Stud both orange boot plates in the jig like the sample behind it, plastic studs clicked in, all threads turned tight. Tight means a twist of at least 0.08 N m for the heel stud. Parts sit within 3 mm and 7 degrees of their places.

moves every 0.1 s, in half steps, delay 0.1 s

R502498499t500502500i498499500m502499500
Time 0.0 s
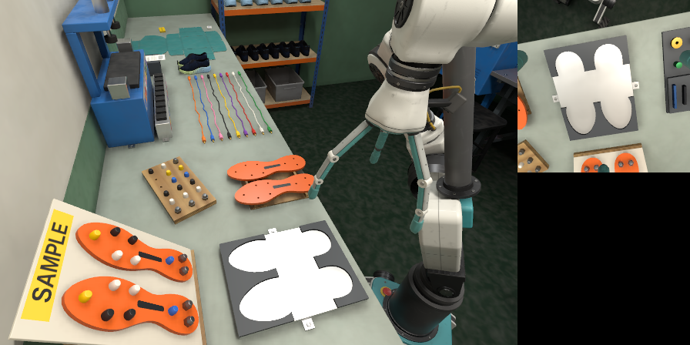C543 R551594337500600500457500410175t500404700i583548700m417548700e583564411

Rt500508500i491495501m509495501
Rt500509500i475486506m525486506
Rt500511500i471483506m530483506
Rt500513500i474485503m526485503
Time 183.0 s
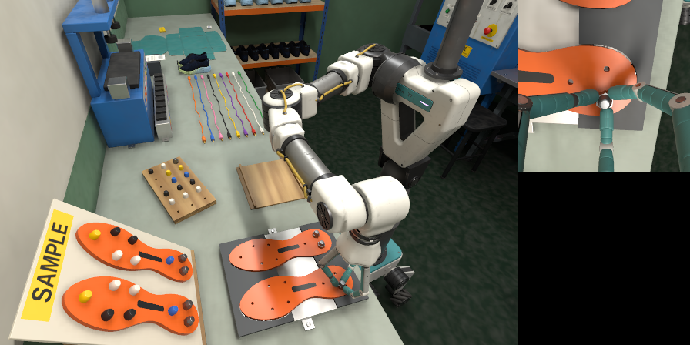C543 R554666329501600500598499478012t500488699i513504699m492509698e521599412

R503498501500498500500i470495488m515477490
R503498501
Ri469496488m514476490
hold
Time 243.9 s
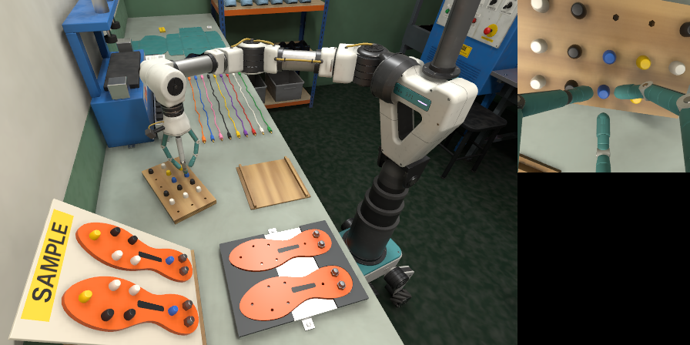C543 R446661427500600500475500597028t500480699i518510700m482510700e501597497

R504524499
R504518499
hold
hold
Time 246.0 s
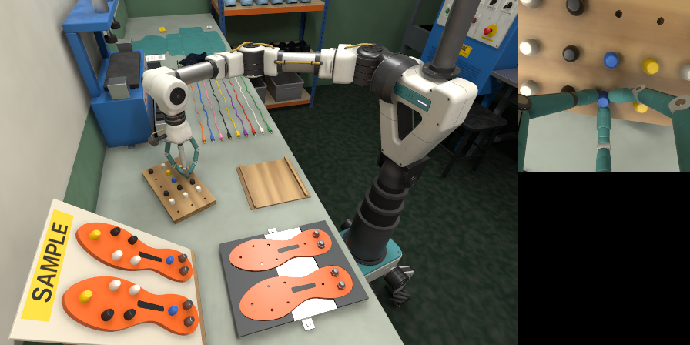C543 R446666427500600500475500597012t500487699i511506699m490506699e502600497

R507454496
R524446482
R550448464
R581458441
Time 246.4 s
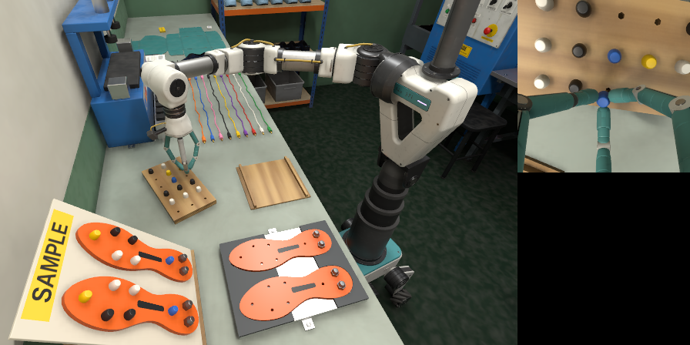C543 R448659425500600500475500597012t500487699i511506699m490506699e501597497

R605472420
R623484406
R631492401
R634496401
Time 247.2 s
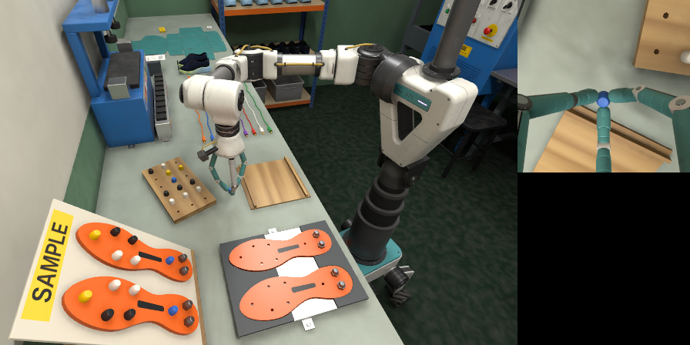C543 R488655395500600500475500597012t500487699i511506699m490506699e499597484

R632498402
R632498402
R632498402i493495498
R627498406
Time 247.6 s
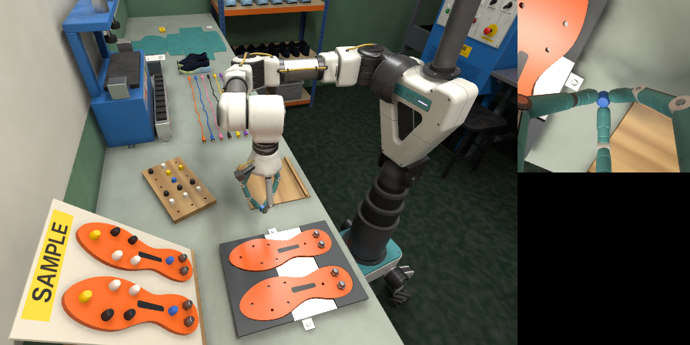C543 R511655378500600500475500597012t500487699i511506699m490506699e499597467

R617500412
R600502426
R580506440
R558510457
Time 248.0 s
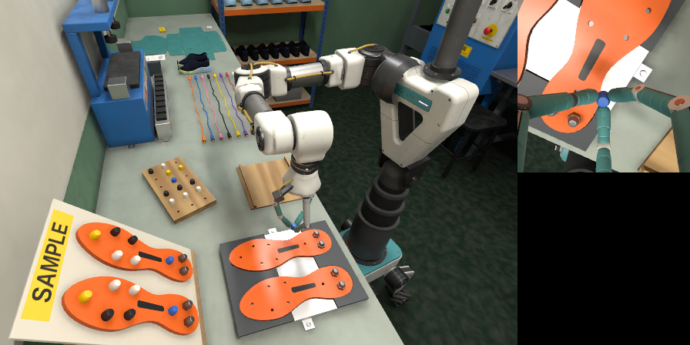C543 R530655364500600500475500597012t500487699i511506700m490506699e502597448

R536516474
R518514488m506496498
hold
R504502499
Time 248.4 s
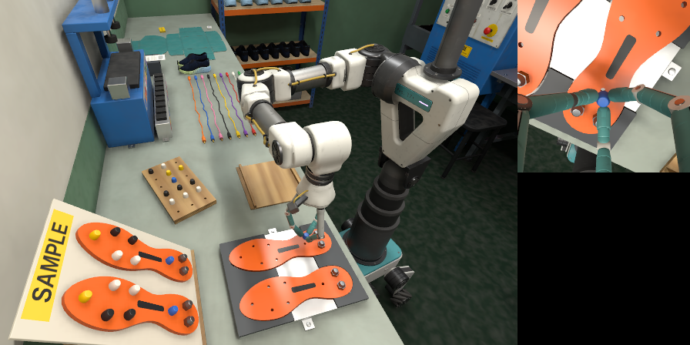C543 R536658359500600500475500597012t500487699i511506700m490506699e504599441

R504500499500498500500
hold
hold
R502498499
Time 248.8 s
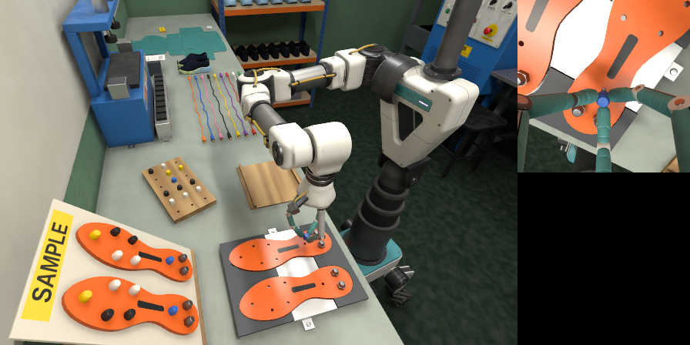C543 R536658359500600500474500597012t500487699i511506700m490506699e504599441

R502500499
R503504501
R503510501
R503512501
R503512501
R503512501
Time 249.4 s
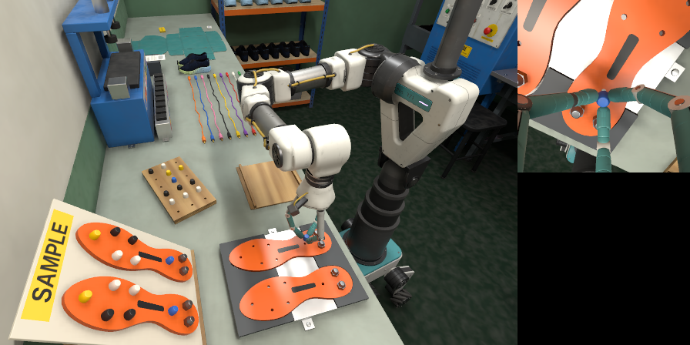C543 R536660359500600500474500597012t500487699i511506700m490506699e504600441

R503512501
R502512499
R503512498
R503512498i492497497m506496498
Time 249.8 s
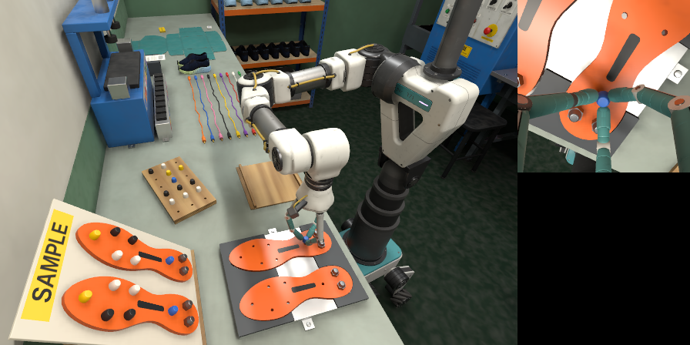C543 R536662360500600500474500597012t500487699i511506700m490506699e504601441

R504512499
R503512501
R502510499
hold
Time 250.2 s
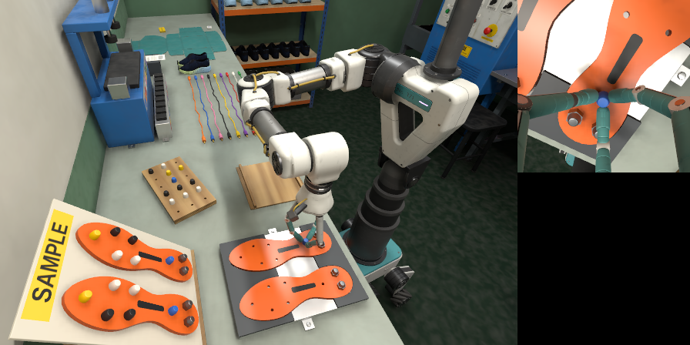C543 R536664359500600500474500597012t500487699i510506699m490505700e504602442

Ri493495497
R502498499t500506498i493494497m508496497
Ri492494497m509496497
hold
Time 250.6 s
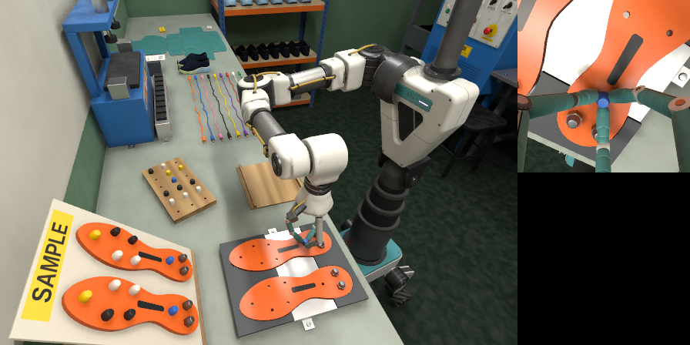C543 R536665359500600500474500597012t500487699i510506699m490505700e504603442

hold
hold
hold
R503500498t500508497i490493496m510495496
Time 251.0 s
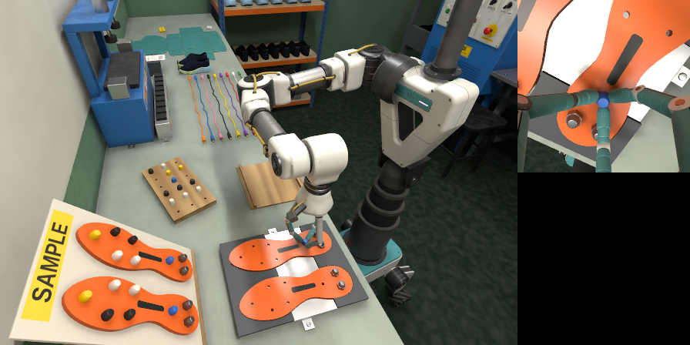C543 R536665359500600500474500597011t500487699i510506699m490506700e504603442

R503502498t500517493i479487490m522488490
R504506499t500527489i467480482m534481482
R503508501t500528488i463478479m536479480
R503514501t500531486i459475475m541476475
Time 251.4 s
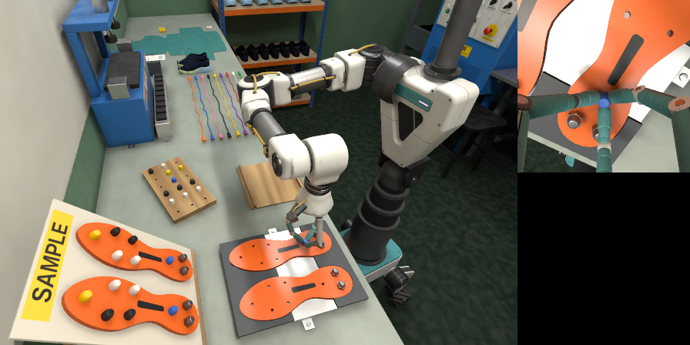C543 R536665359500600500474500597009t500489698i510506699m491506699e504603441

R503520501t500534483i455472470m544473471
R503524501t500538481i451470466m549470467
R501530502m549470466
R500532500i451470467
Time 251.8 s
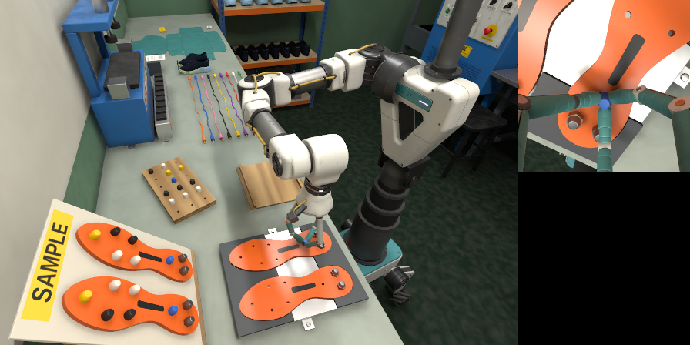C543 R536666359500600499474501597008t500490696i509507698m492507699e504603442

R500532500
R500532500
R500530500
R500520500
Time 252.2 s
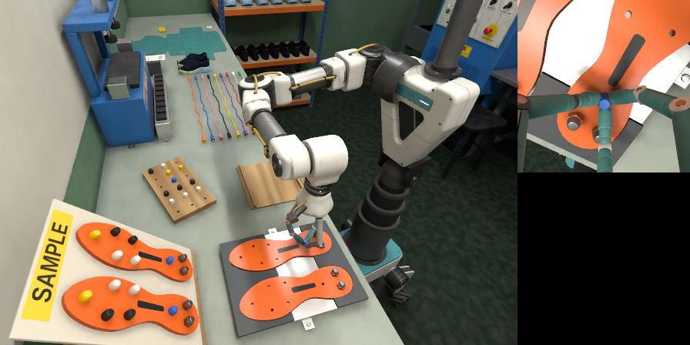C543 R536666359500600499474501597008t500490697i509507698m492507698e504603442

R501508502
R501502502
R503498501
R503498501
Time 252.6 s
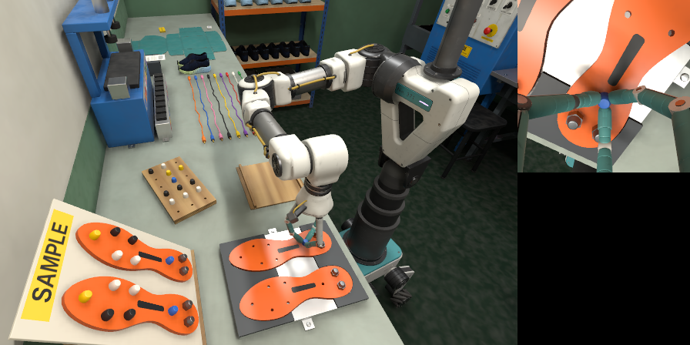C543 R536666359500600500474500597008t500490697i509507698m492506698e504603441

hold
hold
Rt500519492i473484487m527484487
Rt500501500i500500501m500500501
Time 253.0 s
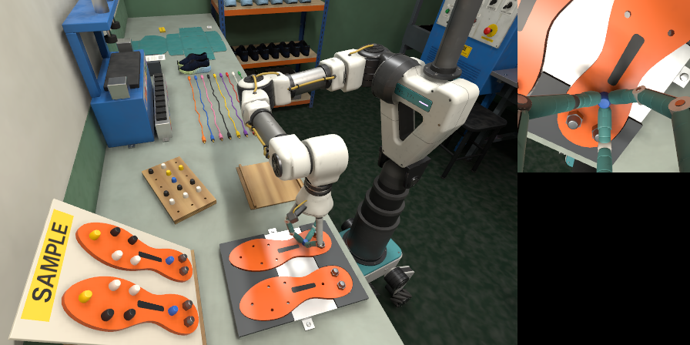C543 R536665359500600500474500597009t500490697i509507699m491506699e504603441

Rt500499500i501500500m499500500
Rt500499500i501501500m499501500
Rt500499499i501501499m499500499
Rt500498499i501501499m499501499
Rt500497500i502501500m497502500
Ri502501500m498501500
Rt500498501i504502500m496502500
Rt500498502i504501500m496501500
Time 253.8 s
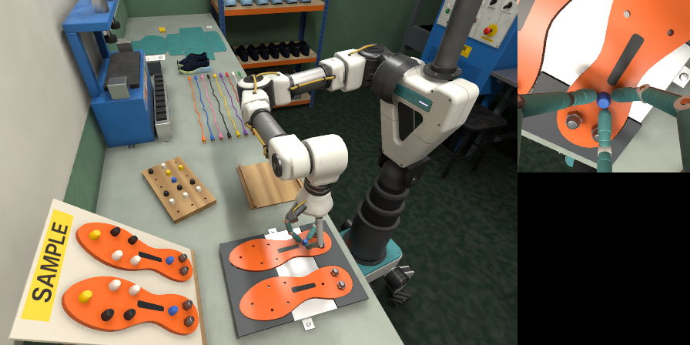C543 R536666359500600500474500597019t500484697i514509699m487509699e504603442

R502494499t500497502
R502488499
R500474500t500498501
R498460504
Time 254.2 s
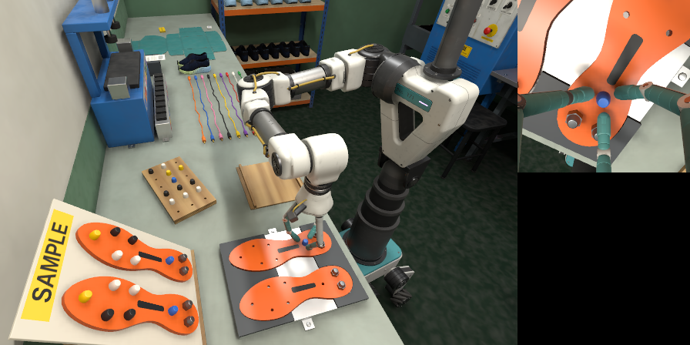C543 R536664359500600500474500597026t500481699i517510699m483510699e504603442

R481452515
R455454533i501500501
R425464553
R402476570
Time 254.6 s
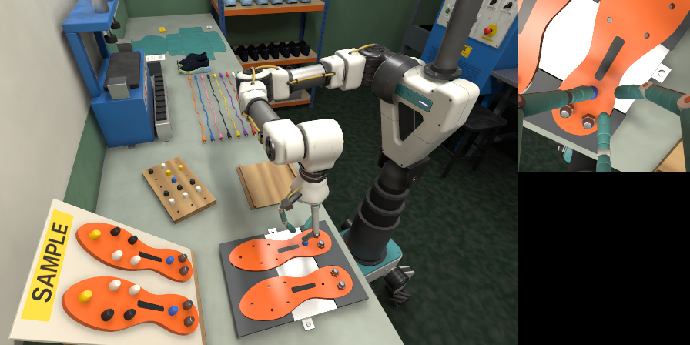C543 R531657363500600500474500597027t500480700i518510700m483510699e503599444

R390488580
R384494585
R382498586
R382498586
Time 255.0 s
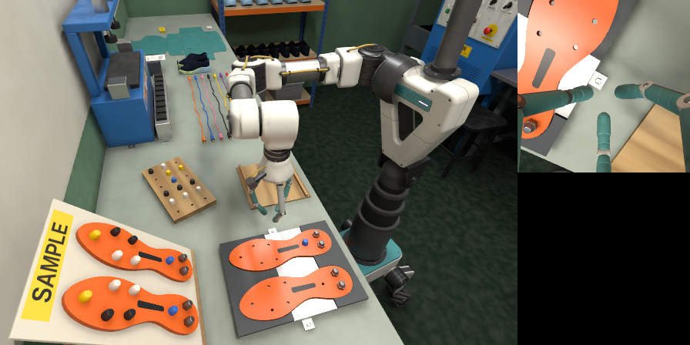C543 R512655376500600500474500597027t500480700i518510700m483510699e499597461

R382498583
R382498583
R382498583
R384498585501502502500
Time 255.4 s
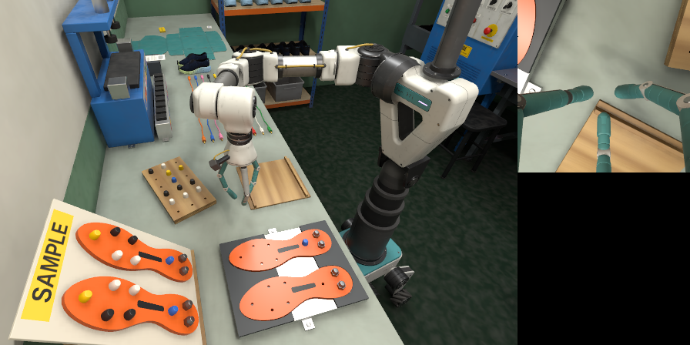C543 R491655391501600500474500597027t500480700i518510700m483510699e499597477

R384498585
R384498585
R387500580
R396500574
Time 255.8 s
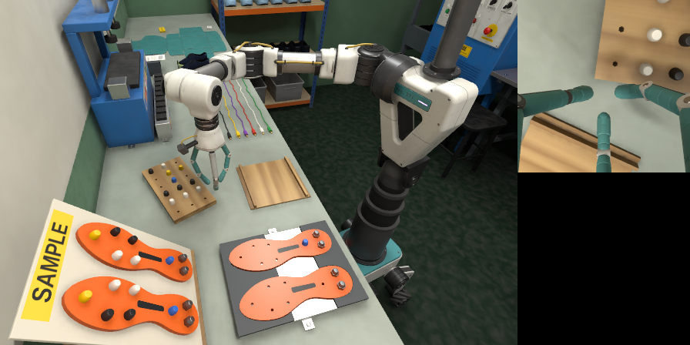C543 R470655406501600500475500597027t500480700i518510700m483510699e500596488

R412504563
R429506552
R452512537
R474516519
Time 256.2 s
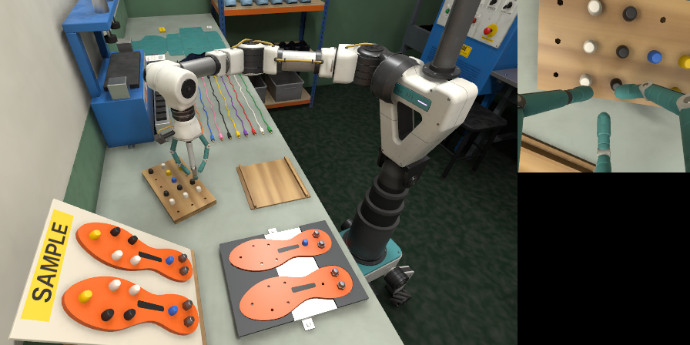C543 R454656417501600500475500597027t500480700i518510700m483510699e500596492

R491516508
hold
hold
hold
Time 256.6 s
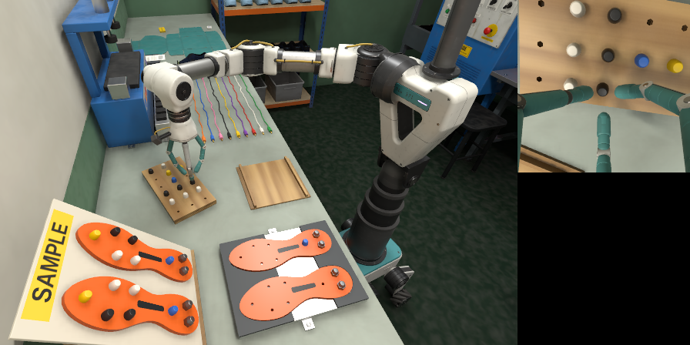C543 R452659419500600500475500597027t500480700i518510700m483510699e501597493

hold
R502510496
R504520495
R504530495
R505530497
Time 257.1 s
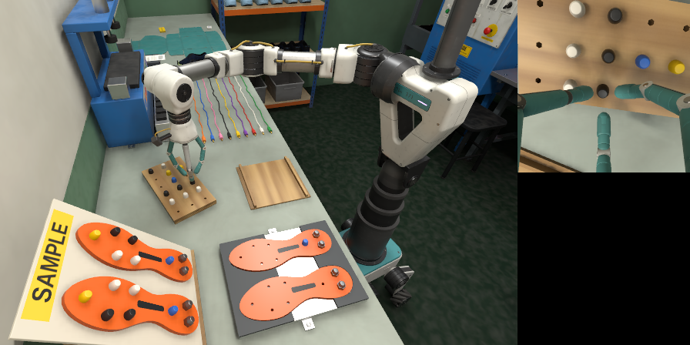C543 R452661419500600500475500597027t500480700i518510700m483510699e501598493

R503524498
R503518498
hold
hold
